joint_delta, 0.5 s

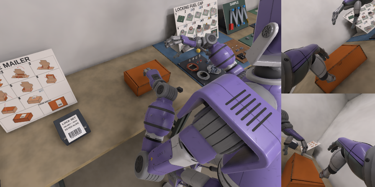R joints 44 31 -3 97 107 -61 -63, 535 -136 1012, 36 69 -63, 26 57 78, 84, tips 15 -2 124, 21 96 126, 4 96 125, -12 97 121. L joints 34 27 -37 132 -7 -63 36, 475 47 924, 48 -14 -87, -83 25 -50, 64, tips 15 -7 125, 21 -86 125, 4 -86 125, -13 -87 121. Torso joints 439. Base. Camera 37 446 1520, 51 -38 -77, -57 -82 3

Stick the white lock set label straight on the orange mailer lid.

R500500500501499500500499t500500500i500500500m500500500r500500500 L496548543584558446494501t500500500i500501500m500499500r500500500
